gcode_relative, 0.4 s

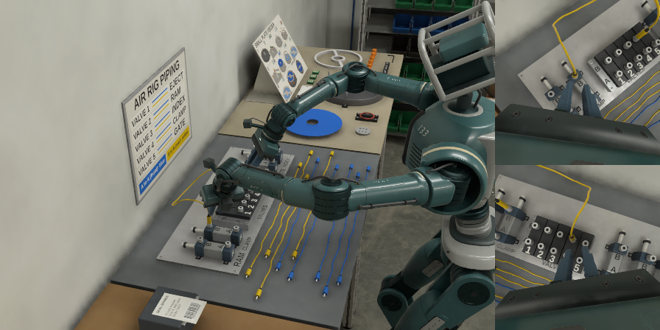R 631 -22 129, 48 19 -86, 51 -85 10, 19. L 660 224 129, 36 -34 -87, -77 -64 -7, 19. Base. Camera 146 1530 1129, 26 -81 -52, -96 -29 -2

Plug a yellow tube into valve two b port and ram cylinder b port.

T1 G91 G1 X-33.4 Y-50.2 Z5.7 A-11.1 B8.2 C6.9 S18.5
T2 G91 G1 X-36.3 Y-0.5 Z5.3 A12.3 B5.9 C-4.8 S18.5
